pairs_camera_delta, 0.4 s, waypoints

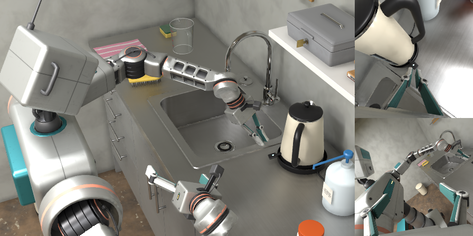R -4 147 1475, -34 -32 89, 89 18 41, 144. L 306 78 2031, 54 72 43, -68 68 -28, 11. Camera 1354, -5 -82 -58

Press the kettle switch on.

R: position x=+0 y=+0 z=+0 rotation rx=-0.1 ry=+0.0 rz=+0.0 | L: position x=-46 y=-47 z=-27 rotation rx=+0.1 ry=-0.2 rz=+0.6 grip=+80
